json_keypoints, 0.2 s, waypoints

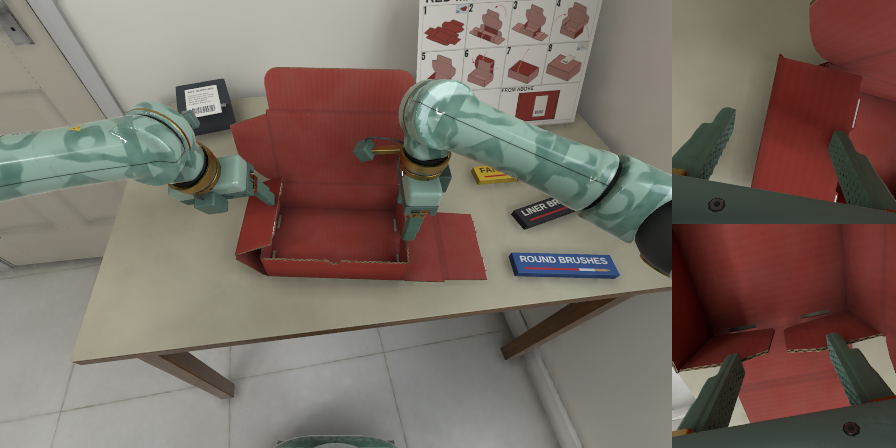R 499 -122 84, 0 0 -100, 100 -1 0, 69. L 515 158 102, 34 -25 -91, -3 -97 25, 78. Base. Head 0 55. Camera 157 1 543, 58 0 -82, 0 -100 0
{"right": {"points": [498.6, -122.0, 203.7, 454.0, -121.8, 83.7, 543.3, -122.4, 83.7]}, "left": {"points": [474.0, 187.1, 210.5, 513.2, 110.3, 113.8, 516.4, 205.2, 89.4]}, "base": [0.0, 0.0, 0.000], "head": [0.000, 0.959]}

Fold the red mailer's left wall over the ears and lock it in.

{"right": {"points": [496.2, -122.4, 191.6, 450.1, -122.7, 71.9, 540.7, -123.3, 71.3]}, "left": {"points": [456.3, 155.1, 196.4, 509.8, 80.7, 105.5, 513.5, 172.7, 82.0]}, "base": [0.0, 0.1, 0.000], "head": [0.003, 0.960]}
